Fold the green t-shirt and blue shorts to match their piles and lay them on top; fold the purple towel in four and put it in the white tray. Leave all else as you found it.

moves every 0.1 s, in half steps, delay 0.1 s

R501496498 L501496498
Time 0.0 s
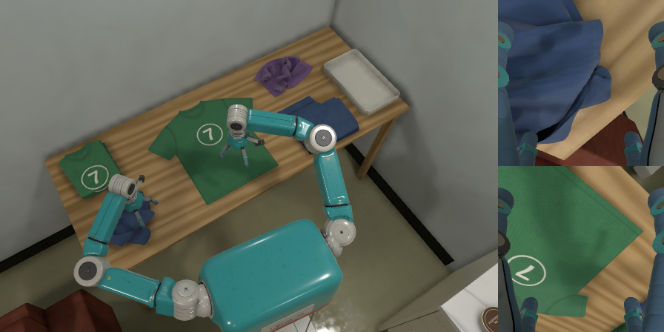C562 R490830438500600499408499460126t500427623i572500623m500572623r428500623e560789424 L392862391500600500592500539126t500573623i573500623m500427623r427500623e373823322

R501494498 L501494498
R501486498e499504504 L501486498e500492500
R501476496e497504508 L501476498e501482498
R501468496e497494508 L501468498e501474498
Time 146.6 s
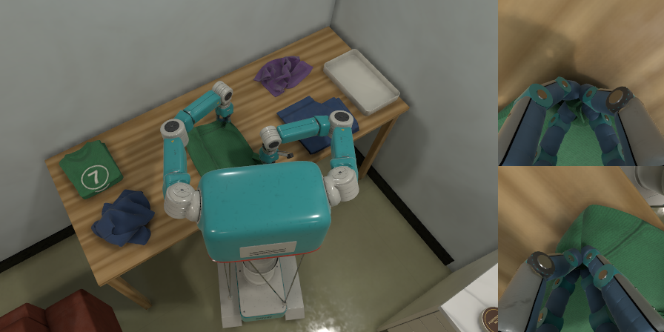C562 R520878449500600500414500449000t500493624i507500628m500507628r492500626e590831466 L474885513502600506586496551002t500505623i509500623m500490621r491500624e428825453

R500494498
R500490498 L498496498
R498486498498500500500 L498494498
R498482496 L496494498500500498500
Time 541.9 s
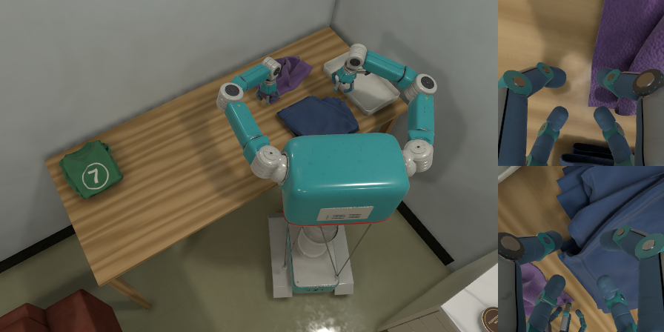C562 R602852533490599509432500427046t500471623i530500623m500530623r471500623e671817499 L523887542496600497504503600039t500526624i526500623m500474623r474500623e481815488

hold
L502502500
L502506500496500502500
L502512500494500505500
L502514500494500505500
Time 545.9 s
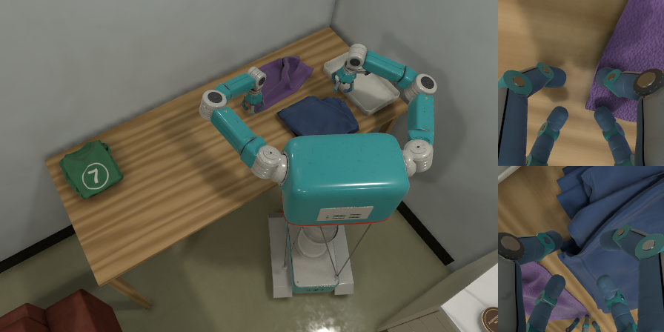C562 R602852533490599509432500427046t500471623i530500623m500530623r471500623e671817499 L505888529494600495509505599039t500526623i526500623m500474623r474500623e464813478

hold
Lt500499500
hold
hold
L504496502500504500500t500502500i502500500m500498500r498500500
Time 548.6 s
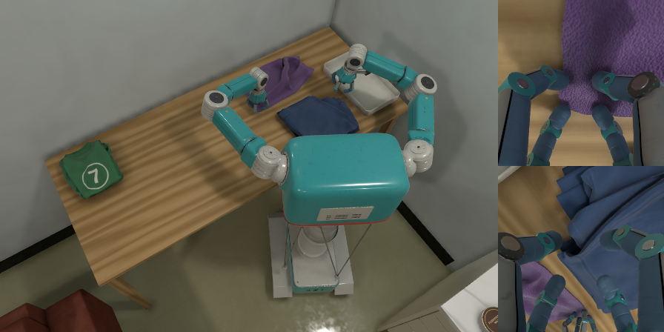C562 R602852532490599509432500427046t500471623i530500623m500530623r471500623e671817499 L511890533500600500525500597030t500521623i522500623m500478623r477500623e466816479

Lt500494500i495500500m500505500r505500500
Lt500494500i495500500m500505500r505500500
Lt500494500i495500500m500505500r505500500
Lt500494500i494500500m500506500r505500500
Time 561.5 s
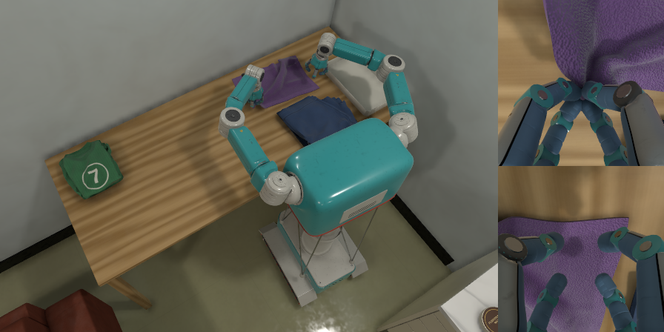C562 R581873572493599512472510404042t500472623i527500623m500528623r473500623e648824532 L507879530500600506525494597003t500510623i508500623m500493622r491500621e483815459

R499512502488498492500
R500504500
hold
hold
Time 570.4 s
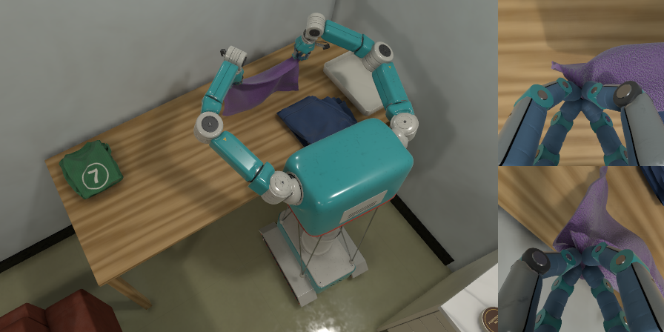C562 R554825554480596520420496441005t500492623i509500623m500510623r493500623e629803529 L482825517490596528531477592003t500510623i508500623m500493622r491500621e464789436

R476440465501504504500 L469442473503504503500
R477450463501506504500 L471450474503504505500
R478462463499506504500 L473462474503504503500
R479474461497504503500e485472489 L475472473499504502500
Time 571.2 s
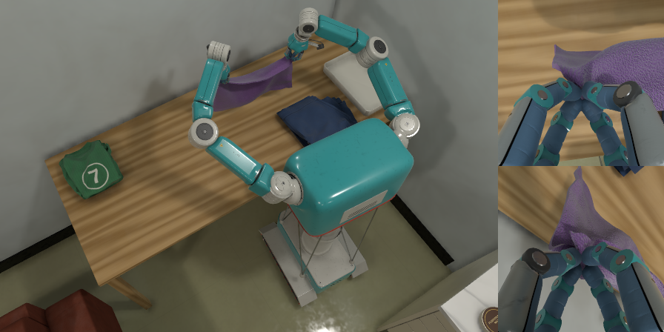C562 R544810538482598512415490448005t500492623i509500623m500510623r493500623e619790523 L471811507494597523538481590003t500509623i508500623m500493622r491500621e461783427

R494490448480508491500e480476483 L485490470477510488500
R497492446480506491500e484480484 L487492470478510489500
R498494449482506492500e490482486 L489494471478510489500e510492508
R501496454484506492500r541500453e492488491 L492496472480508489500e511486504
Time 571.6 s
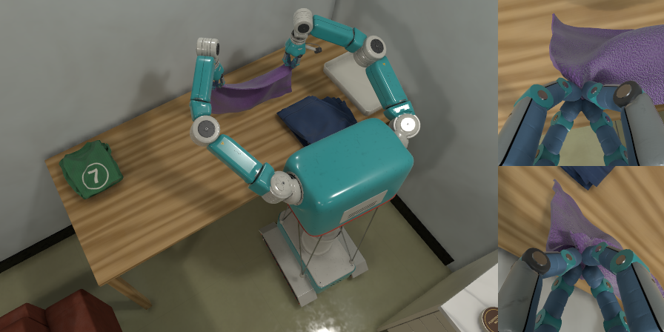C562 R543809527488599497412489454005t500492623i510500623m500510623r493500623e615785519 L467810500505600506544493590003t500509622i508500623m500493622r491500621e462783429

R501494458485504493500m500459456e496488492 L496492475484508491500e509488503
R502496461487504496500e498488493 L495496477488506492500e503494503
R501496466491504497500 L496498482489504494500e505494504
R502496473491502497500 L496496486491504495500e505494504
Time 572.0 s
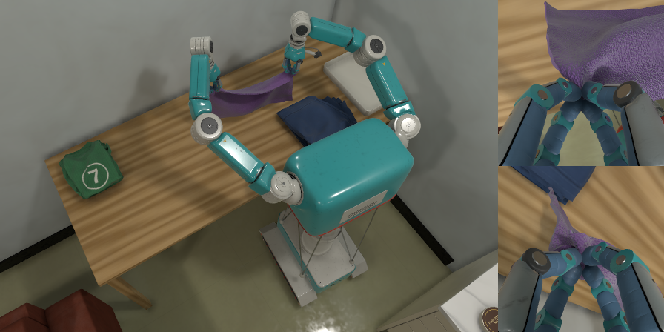C562 R543809518492599487410488459005t500492623i510500623m500510623r493500623e614782517 L466809495511599494548500588003t500509622i508500623m500493622r491500621e464781430

R503498478492502497500 L499496489493504496500e505494504
R501498484494502498500 L499498491494502498500e504496499
L500498494496502499500
R501496496
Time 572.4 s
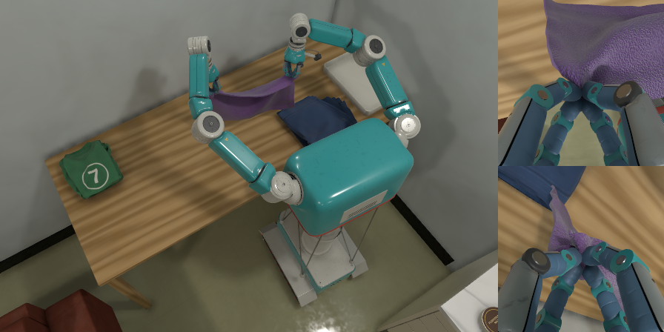C562 R543809514494598483409488461005t500492622i510500623m500510623r493500623e613782516 L465809493513598488550503587003t500509622i508500623m500493622r491500621e465779430

hold
hold
hold
hold
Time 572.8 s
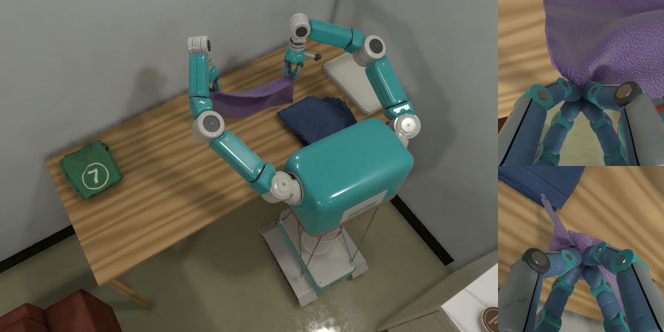C562 R543809514494598483409488461005t500492622i510500623m500510623r493500623e613782516 L465809493514598488550504587003t500509622i508500623m500493622r491500621e465779430

hold
hold
hold
hold
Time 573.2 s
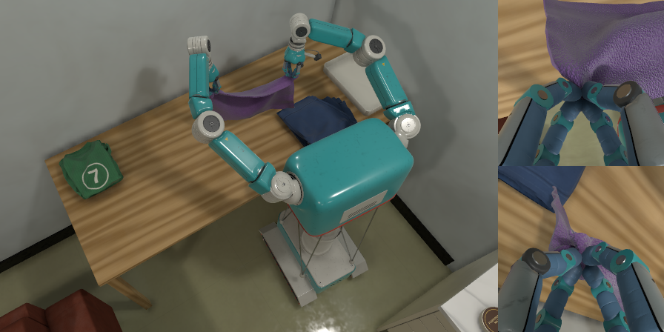C562 R543809514494598483409488461005t500492622i510500623m500510623r493500623e613782516 L465809493514598488550504587003t500509622i508500623m500493622r491500621e465779430

hold
hold
hold
hold
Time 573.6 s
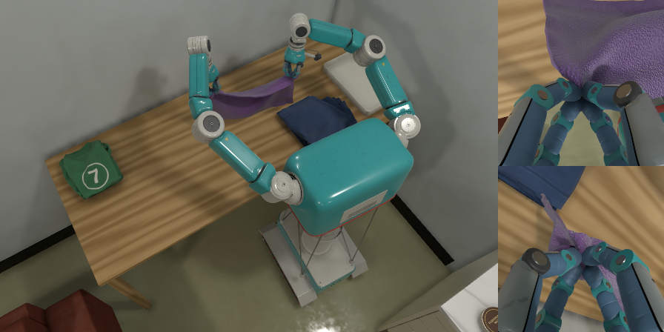C562 R543809514494598483409488461005t500492622i510500623m500510623r493500623e613782516 L465809493514598488550504587003t500509622i508500623m500493622r491500621e465779430

hold
hold
hold
hold
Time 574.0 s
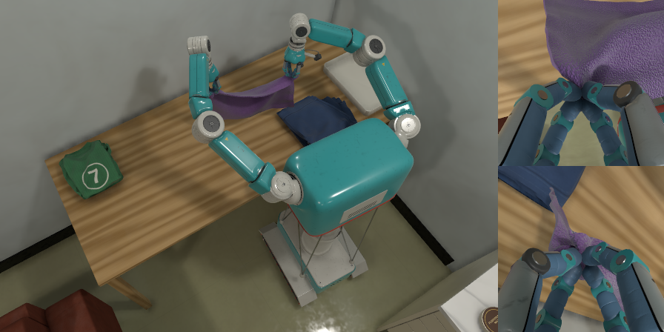C562 R543809514494598483409488461005t500492622i510500623m500510623r493500623e613782516 L465809493514598488550504587003t500509622i508500623m500493622r491500621e465779430

hold
hold
hold
hold
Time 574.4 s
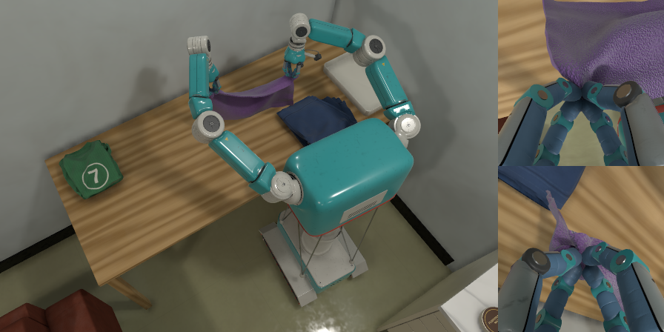C562 R543809514494598483409488461005t500492622i510500623m500510623r493500623e613782516 L465809493514598488550504587003t500509622i508500623m500493622r491500621e465779430

hold
hold
hold
hold
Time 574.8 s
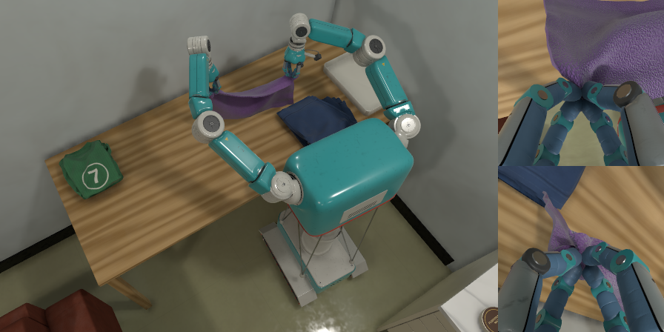C562 R543809514494598483409488461005t500492622i510500623m500510623r493500623e613782516 L465809493514598488550504587003t500509622i508500623m500493622r491500621e465779430

hold
hold
hold
hold
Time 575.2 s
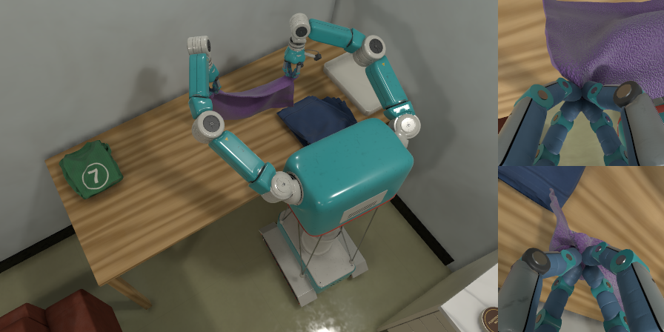C562 R543809514494598483409488461005t500492622i510500623m500510623r493500623e613782516 L465809493514598488550504587003t500509622i508500623m500493622r491500621e465779430

hold
hold
hold
hold
hold
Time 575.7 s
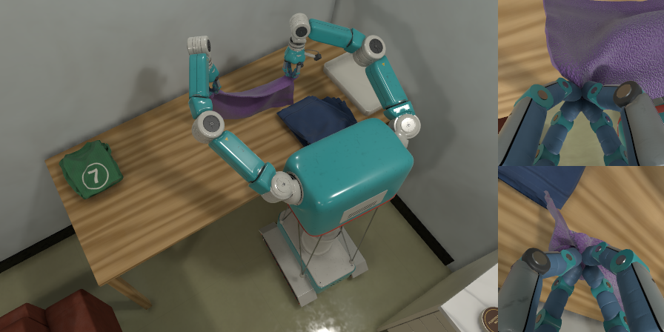C562 R543809514494598483409488461005t500492622i510500623m500510623r493500623e613782516 L465809493514598488550504587003t500509622i508500623m500493622r491500621e465779430

hold
hold
B500500502
B500500513
B500500531
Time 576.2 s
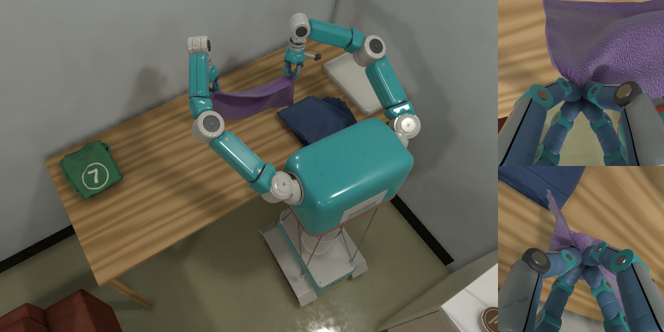C562 R543809514494598483409488460005t500492622i510500623m500510623r493500623e613782516 L465809493514598488550504587003t500509622i508500623m500493622r491500621e465779430

R499496496 L498496493 B500501548
R498496495 B500502557
B500504559
B500506556
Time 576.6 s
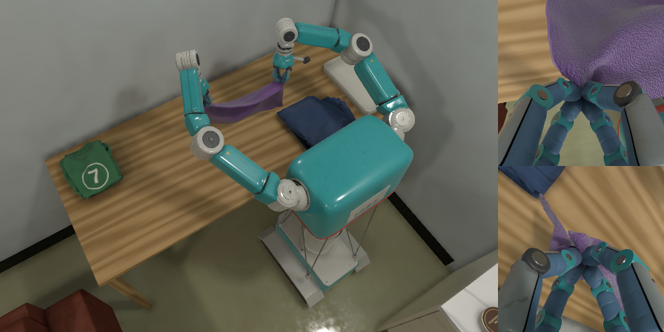C562 R530809507497598482416488448005t500492623i510500623m500510623r493500623e601782519 L456809474515598490537503593003t500509622i508500623m500493622r491500621e465779415

B500509545
B500511527
B500513510
R506496502 L506496502
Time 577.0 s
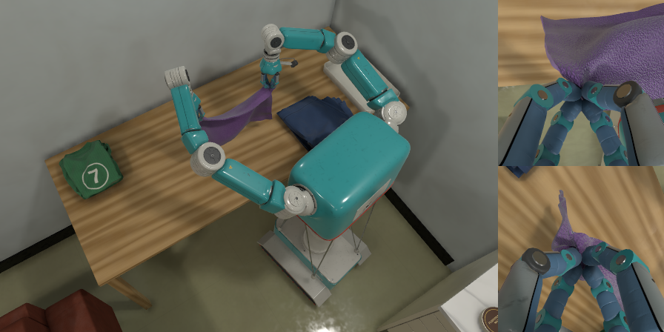C562 R520809501499598482422488439005t500492623i510500623m500510623r493500623e588782521 L450809460516598492526503596003t500509622i508500623m500493622r491500621e466779400

hold
hold
hold
R501498498
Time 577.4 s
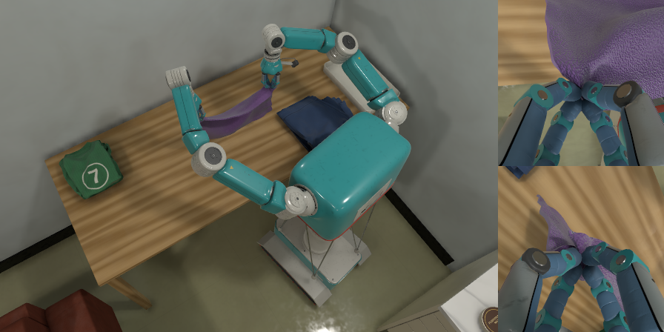C562 R521809501499598482422488439005t500492623i510500623m500510623r493500623e588782521 L451809460516598492526504596003t500509622i508500623m500493622r491500621e467779399

hold
hold
hold
hold
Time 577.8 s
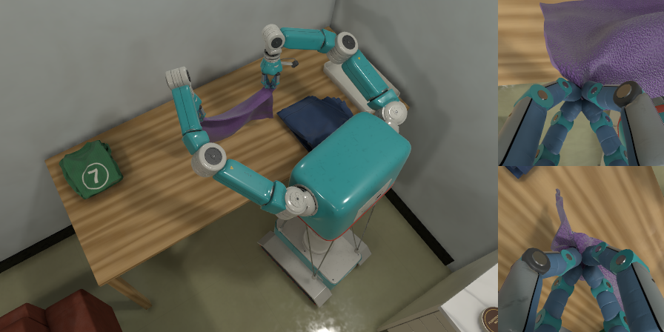C562 R521809500499598482422488438005t500492623i510500623m500510623r493500623e588782521 L451809460516598492526504596003t500509622i508500623m500493622r491500621e467779399

B500500500
hold
hold
L502498501
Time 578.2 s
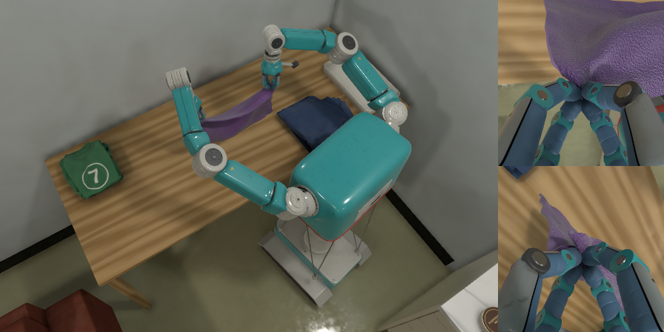C562 R521809499499598482422488438005t500492623i510500623m500510623r493500623e588782520 L452809459516598492526503597003t500509622i508500623m500493622r491500621e467779398

hold
R503498499
hold
R503500499 L503500499
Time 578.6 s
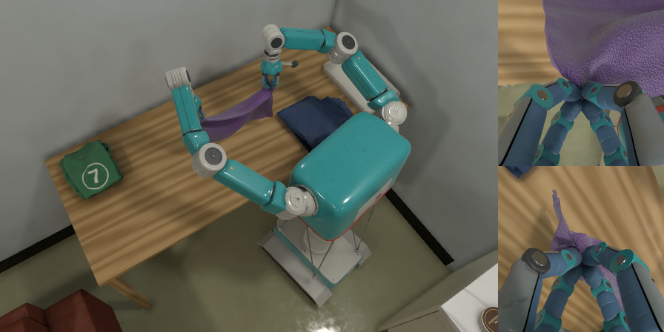C562 R521809500499598482422488438005t500492623i510500623m500510623r493500623e588782521 L451809459516598492526504597003t500509622i508500623m500493622r491500621e467779399

R503510499 L502510501
R501522498 L501522498e497500491
R501534498 L499532497e495500485
R502540497 L502538497
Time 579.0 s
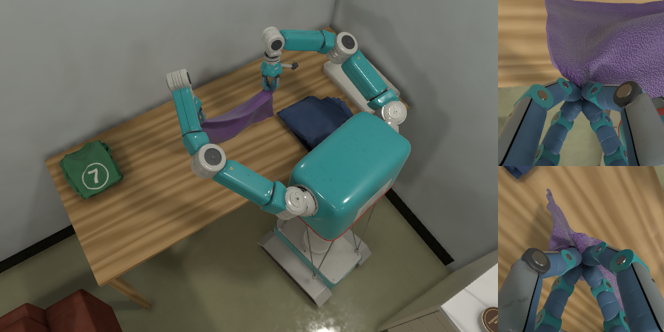C562 R521813500499598482422488438005t500492623i510500623m500510623r493500623e588783522 L451813460516598492526504597003t500509622i508500623m500493622r491500621e467780398

R504544498 L501544498
R503546499 L499546497
R501544498 L499544497
R501538498 L501538496
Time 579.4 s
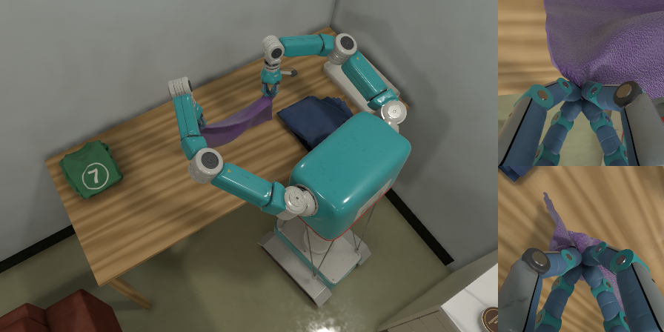C562 R521823500499598482422488438005t500492623i510500623m500510623r493500623e589788526 L451823460516598492526504596003t500509622i508500623m500493622r491500621e464782396

R501528498 L501528496
R501518498 L499516497
L501506498
hold
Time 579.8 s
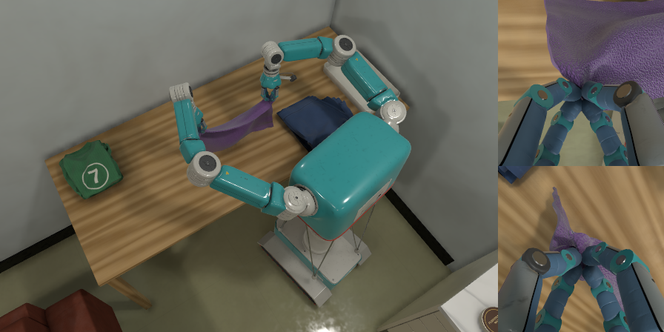C562 R521829500499598482422488439005t500492623i510500623m500510623r493500623e590792527 L451829459516598492526504596003t500509622i508500623m500493622r491500621e463785394

hold
hold
hold
hold
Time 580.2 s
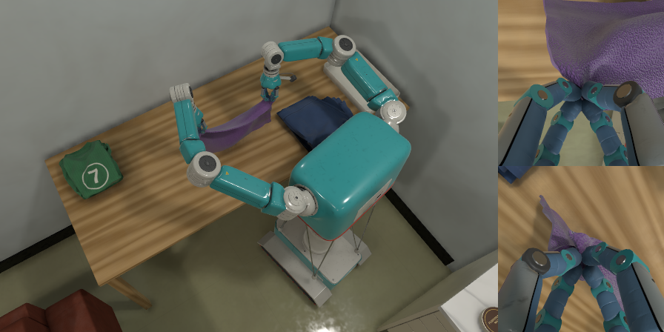C562 R521829500499598482422488439005t500492623i510500623m500510623r493500623e590792527 L451829459516598492526504596003t500509622i508500623m500493622r491500621e463785394

hold
E503498
E521482
E548459
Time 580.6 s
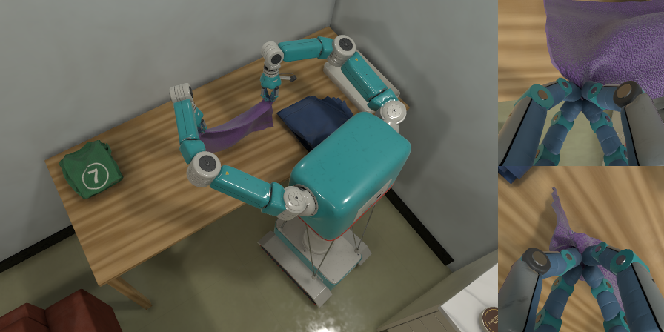C562 R521829500499598482422488439005t500492623i510500623m500510623r493500623e590792527 L451829459516598492526504596003t500509622i508500623m500493622r491500621e463785394

E571440
E574437
L501496499 E555453
hold
